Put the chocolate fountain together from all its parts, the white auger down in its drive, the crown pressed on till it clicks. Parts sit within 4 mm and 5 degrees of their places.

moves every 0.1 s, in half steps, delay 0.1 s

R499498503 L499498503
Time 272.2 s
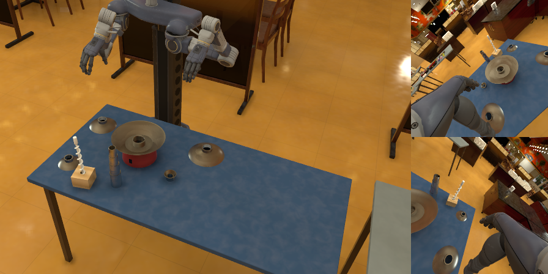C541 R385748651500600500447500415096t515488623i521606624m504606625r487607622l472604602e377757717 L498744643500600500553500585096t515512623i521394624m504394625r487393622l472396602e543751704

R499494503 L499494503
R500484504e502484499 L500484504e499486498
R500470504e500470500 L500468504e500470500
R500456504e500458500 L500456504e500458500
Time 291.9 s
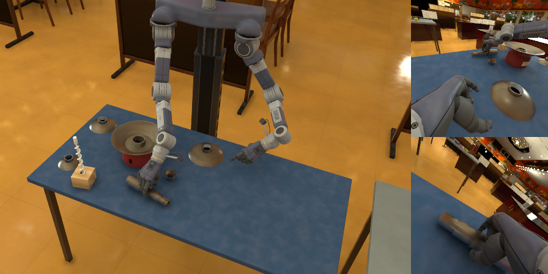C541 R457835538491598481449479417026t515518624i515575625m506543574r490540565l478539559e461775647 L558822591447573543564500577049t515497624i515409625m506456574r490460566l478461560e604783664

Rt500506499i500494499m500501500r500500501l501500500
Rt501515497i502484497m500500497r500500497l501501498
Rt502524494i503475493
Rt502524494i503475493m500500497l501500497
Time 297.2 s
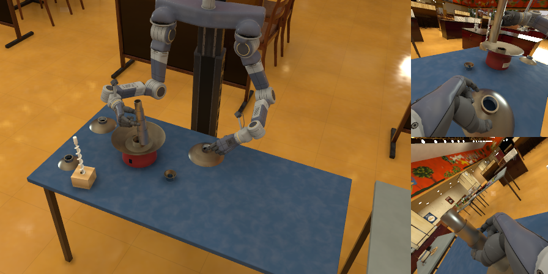C541 R442775589595517474474501404023t513521624i514572625m506545563r490543556l478542551e450793681 L526822606455573551575500566049t515497624i515409625m506456574r490460566l478461560e594789668

R496510519500496504500 L481498511
R499502507501498502500t505531490
hold
R501498502
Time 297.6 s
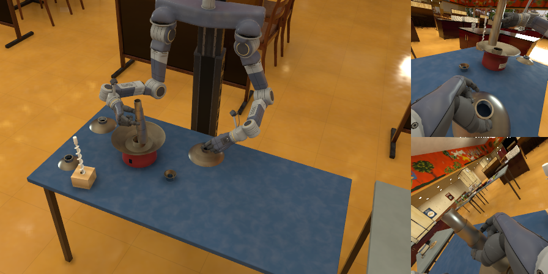C541 R441777591595519476475501403023t514521624i514572625m506545563r490543556l478542551e450793681 L523822607456573552576500564049t515497624i515409625m506456574r490460566l478461560e593789668

hold
hold
R494500516499500503500
R487502530500500504500
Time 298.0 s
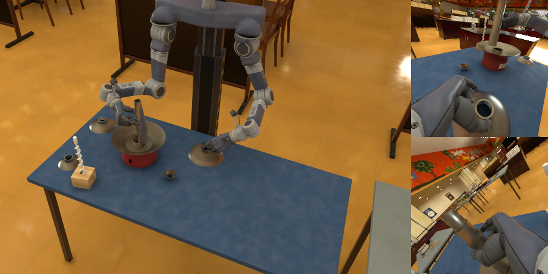C541 R441777592595520476476501403023t514521624i514572625m506545563r490543556l478542551e450794682 L523822607456573552576500565049t515497624i515409625m506456574r490460566l478461560e593789668

R482504539501500506500
R482506539501500508500
R487514530
R494520516499500503500
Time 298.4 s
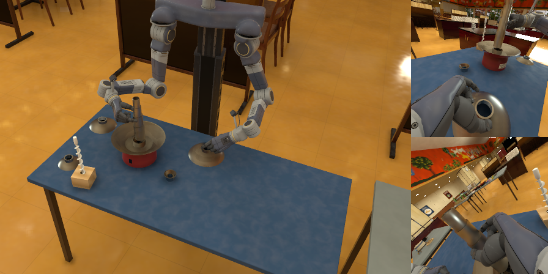C541 R437779599594525476475501403023t514521624i514572625m506545563r490543556l478542551e450794684 L523822607456573552576500565049t515497624i515409625m506456574r490460566l478461560e593789668

R497512508
R499502503
R501498502
hold
